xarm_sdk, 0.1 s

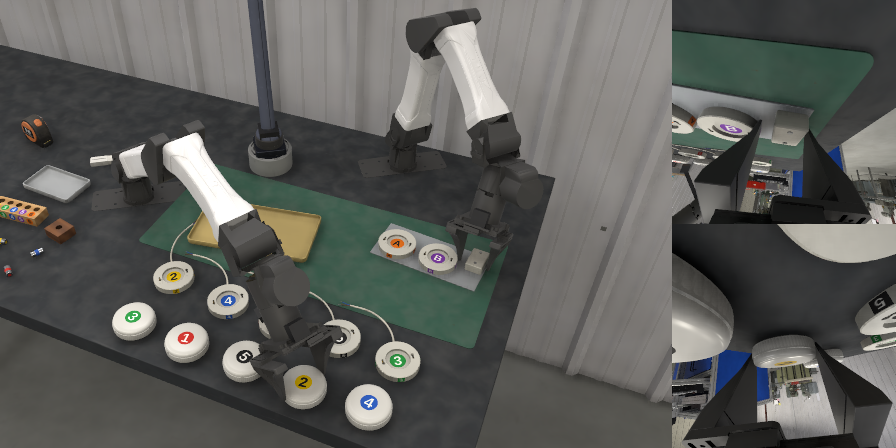R 625 -29 19, 60 29 -75, -43 90 0, 75. L 412 348 17, 38 -33 -87, 66 75 0, 56. Camera 1273 -105 944, -73 15 -67, 20 98 0
right.set_servo_cartesian([625.1, -29.4, 18.6, -179.8, 41.7, -154.2])
right.set_gripper_position(850)
left.set_servo_cartesian([412.2, 348.0, 16.7, 179.8, 29.9, 138.7])
left.set_gripper_position(631)

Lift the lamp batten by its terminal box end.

right.set_servo_cartesian([623.8, -30.2, 15.9, -179.7, 41.3, -154.1])
left.set_gripper_position(632)
